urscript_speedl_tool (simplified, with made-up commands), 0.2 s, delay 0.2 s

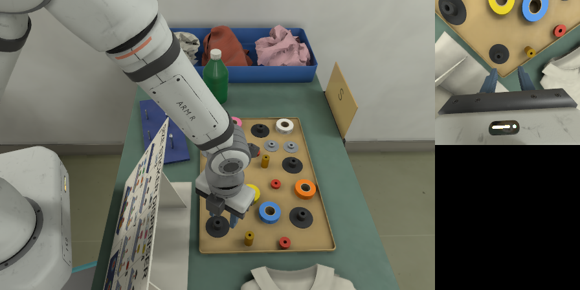R 21 621 342, 0 100 0, 84 0 -54, 41. Base. Camera 720, 1 75 66, 100 -1 0

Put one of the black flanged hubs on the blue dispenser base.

speedl(in_tool([0.006, -0.012, 0.049, 0.02, 0.01, -0.02]), a=5)
rq_move(159)
set_base([0.000, 0.000, 0.00])
